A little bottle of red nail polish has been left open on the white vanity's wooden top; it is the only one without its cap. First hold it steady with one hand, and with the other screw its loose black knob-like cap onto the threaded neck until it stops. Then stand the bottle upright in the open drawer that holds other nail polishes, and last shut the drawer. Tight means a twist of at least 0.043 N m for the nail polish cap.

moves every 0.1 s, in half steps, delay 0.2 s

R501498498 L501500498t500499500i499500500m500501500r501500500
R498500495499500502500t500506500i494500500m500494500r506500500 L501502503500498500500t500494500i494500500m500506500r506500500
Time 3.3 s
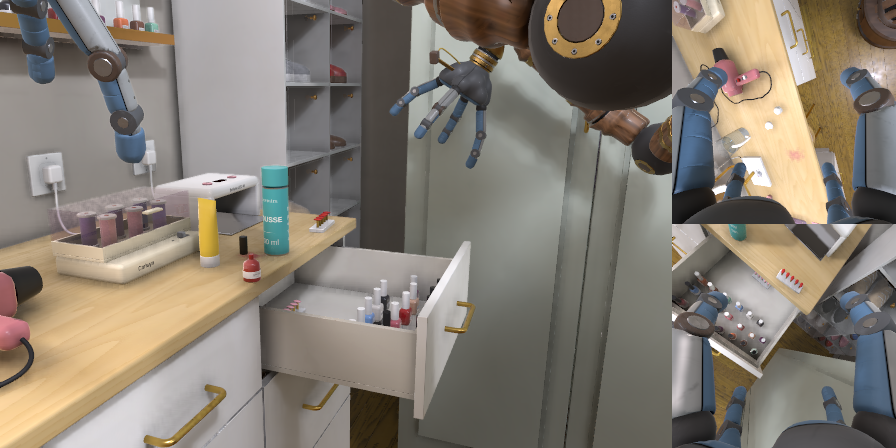C514 R554528573448585510540514590196t500390679i609500679m500609679r391500679e668531536 L430505353477592531597521509196t500610679i610500679m500390679r390500679e476445429

R494500489498500504500t500512500i489500500m500489500r511500500 L502504510501496498500t500488500i488500500m500512500r512500500
R490502478499502508500t500511500i489500500m500489500r511500500 L508510523502490496500t500489500i488500500m500512500r512500500
R483506469497504512500t500509500i489500500m500489500r511500500 L510516537504484495500t500491500i489500500m500511500r511500500
R476510459495504517500t500506500i489500500m500489500r511500500 L512522553505478493500t500494500i489500500m500511500r511500500
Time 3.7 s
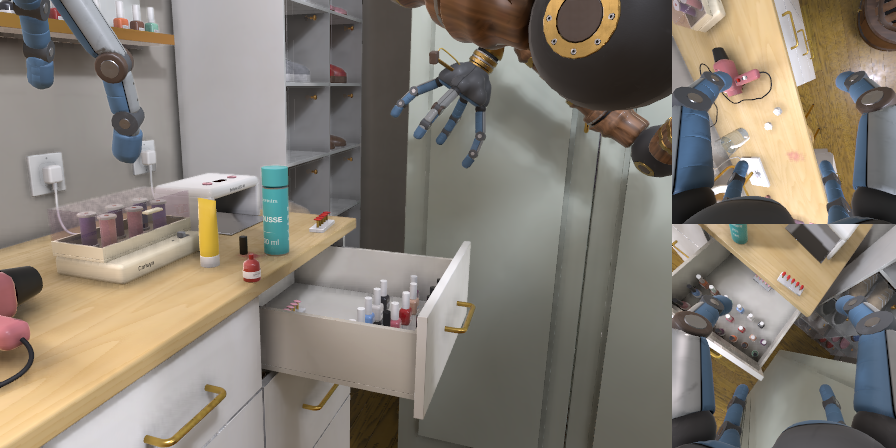C514 R553528571446584510540515590182t500399679i601500679m500601679r399500679e667532535 L430506355477592531597520512182t500601679i601500679m500399679r399500679e477446431

R468512447493504521500t500505500i489500500m500489500r511500500 L515528567505472489500t500495500i489500500m500511500r511500500e566512560
R464514441493504523500t500505500i489500500m500489500r511500500 L517532577505468489500t500495500i489500500m500511500r511500500e585500562
R465514440494504526500t500507500i489500500m500489500r511500500 L519532579507468490500t500493500i489500500m500511500r511500500e581520565
R465516440494504526500t500508500i489500500m500489500r511500500 L519532579507468490500t500492500i489500500m500511500r511500500e574542562
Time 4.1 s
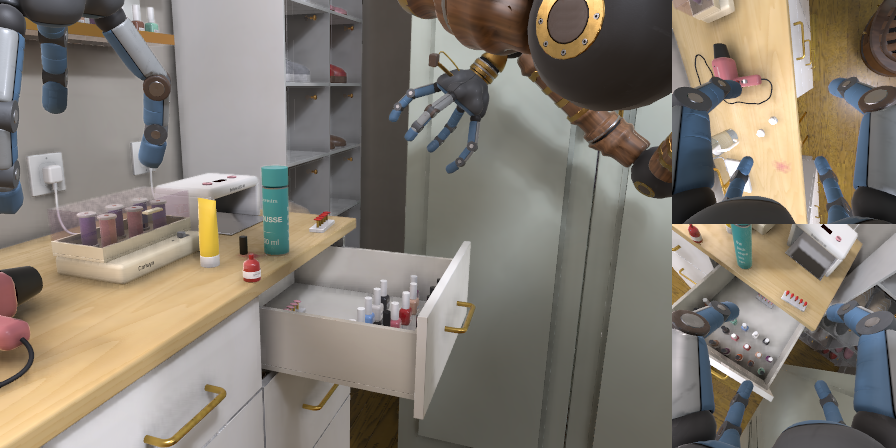C514 R546530562436576509541524588161t500408679i588500679m500588679r412500679e666543530 L433511369477593529594513531160t500592679i587500679m500413679r413500679e487450441

R461516438492506525500t500508500i489500500m500489500r511500500 L517534579505468487500t500491500i488500500m500512500r512500500e575548558
R460516440492506525500t500508500i489500500m500489500r511500500 L517534579507468488500t500491500i488500500m500512500r512500500
R460514440494504526500t500509500i489500500m500489500r511500500e483572438 L517534579507468490500t500491500i488500500m500512500r512500500
R461514438494504526500t500509500i488500500m500488500r512500500e481572431 L517532579507468490500t500491500i488500500m500512500r512500500
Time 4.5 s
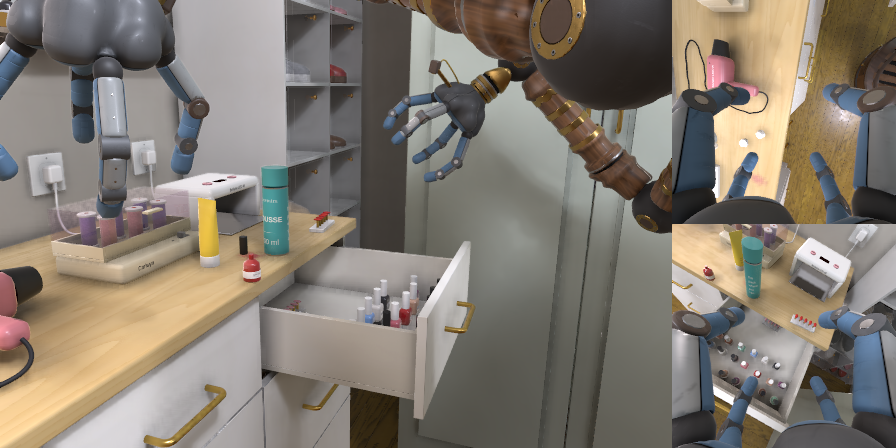C514 R537534549423563508539537585138t500417679i575500679m500575679r425500679e663559520 L438519387479594527584504554136t500582679i574500679m500426679r426500679e505457454

R463516439494504526500t500509500i488500500m500488500r512500500e474574422 L517534579507468488500t500491500i488500500m500512500r512500500
R463516439492506525500t500509500i488500500m500488500r512500500e471574414 L517534579507468488500t500490500i488500500m500512500r512500500
R461516438492506525500t500511500i487500500m500487500r513500500e468572406 L517532579505468489500t500488500i488500500m500512500r512500500
R461516438494504526500t500512500i487500500m500487500r513500500e466570396 L517532579504466491500t500488500i487500500m500513500r513500500
